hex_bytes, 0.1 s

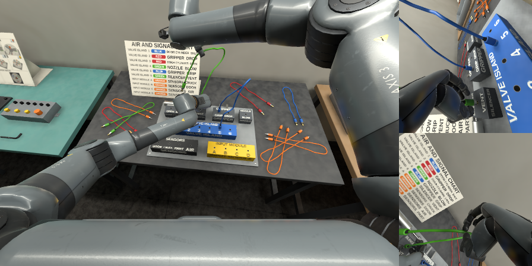R 12 352 600, 35 94 1, 1 -1 100, 0, tips 16 36 107, 24 53 108, 6 45 64, -14 43 56. L 6 621 562, -17 83 53, -92 6 -39, 24, tips 17 -26 124, 25 -67 125, 6 -67 124, -14 -68 121. Base. Head 0 57. Camera 715, 0 84 54, 100 0 0

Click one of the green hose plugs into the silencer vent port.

800800800800800800FFF80080080080080080080080080080080080080580481E800800800BE7800800800800800800800800800800800800800800800800800
